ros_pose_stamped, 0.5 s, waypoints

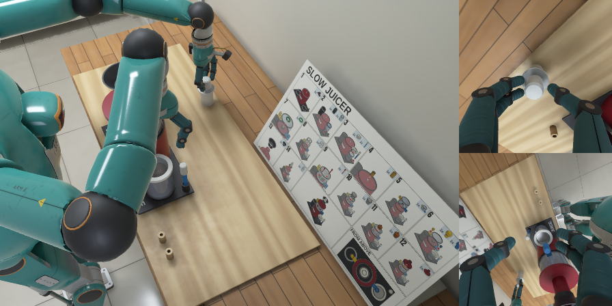R 350 -241 325, -2 1 -100, -94 35 2, 65, tips 0 -42 145, 12 41 147, -12 41 147. L 611 124 102, 2 2 -100, -71 -70 -3, 37, tips 0 28 145, 12 -25 146, -12 -26 146. Base. Camera 217 -823 1007, 28 56 -78, 89 -45 0
right_pose: {position: {x: 0.3497, y: -0.2405, z: 0.3255}, orientation: {x: 0.572, y: -0.820, z: -0.011, w: 0.006}}
right_gripper: {position: 0.0652}
right_thumb: {thumb_x: 0.0000, thumb_y: -0.0415, thumb_z: 0.1451}
right_index: {index_x: 0.0115, index_y: 0.0410, index_z: 0.1466}
right_middle: {middle_x: -0.0115, middle_y: 0.0406, middle_z: 0.1468}
left_pose: {position: {x: 0.6111, y: 0.1236, z: 0.1016}, orientation: {x: -0.923, y: 0.385, z: -0.006, w: 0.013}}
left_gripper: {position: 0.0369}
left_thumb: {thumb_x: 0.0000, thumb_y: 0.0282, thumb_z: 0.1451}
left_index: {index_x: 0.0115, index_y: -0.0255, index_z: 0.1465}
left_middle: {middle_x: -0.0115, middle_y: -0.0260, middle_z: 0.1464}
base: {forward: 0.0000, left: 0.0000, turn_left: 0.000}

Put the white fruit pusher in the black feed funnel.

right_pose: {position: {x: 0.3497, y: -0.2405, z: 0.3254}, orientation: {x: 0.572, y: -0.820, z: -0.011, w: 0.006}}
right_gripper: {position: 0.0663}
right_thumb: {thumb_x: 0.0000, thumb_y: -0.0418, thumb_z: 0.1451}
right_index: {index_x: 0.0115, index_y: 0.0411, index_z: 0.1465}
right_middle: {middle_x: -0.0115, middle_y: 0.0409, middle_z: 0.1469}
left_pose: {position: {x: 0.6110, y: 0.1237, z: 0.1017}, orientation: {x: -0.923, y: 0.384, z: -0.005, w: 0.012}}
left_gripper: {position: 0.0200}
left_thumb: {thumb_x: 0.0000, thumb_y: 0.0201, thumb_z: 0.1451}
left_index: {index_x: 0.0115, index_y: -0.0157, index_z: 0.1465}
left_middle: {middle_x: -0.0115, middle_y: -0.0161, middle_z: 0.1464}
base: {forward: -0.0001, left: 0.0001, turn_left: 0.000}
